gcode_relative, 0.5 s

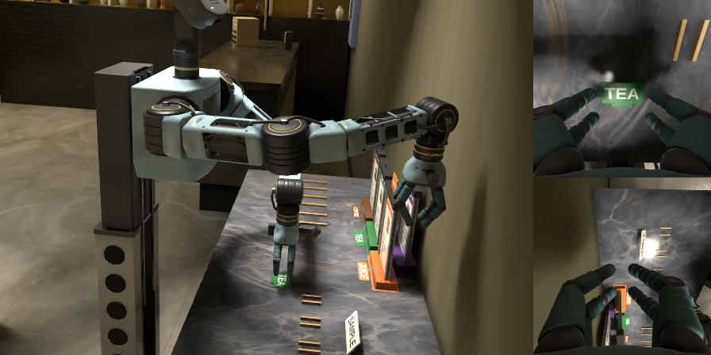R 610 -226 323, -3 1 -100, -100 -4 3, 16, tips 18 -16 131, 19 16 131, -19 16 131, -19 -16 131. L 325 7 46, 0 1 -100, 3 -100 -1, 63, tips 19 40 123, 19 -40 124, -19 -40 124, -19 40 124. Base. Camera 404 -1337 782, -10 94 -34, 99 12 5

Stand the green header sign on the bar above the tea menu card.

T1 G91 G1 X0.0 Y0.0 Z0.0 A0.0 B0.0 C0.0 S16.0
T2 G91 G1 X-1.4 Y-0.8 Z-25.5 A0.0 B0.0 C0.0 S56.9
T2 M100 (thumb) 0.0 -4.0 -5.1
T2 M100 (index) 0.0 5.3 -7.0
T2 M100 (middle) 0.0 5.4 -6.5
T2 M100 (ring) 0.0 -5.9 -7.0
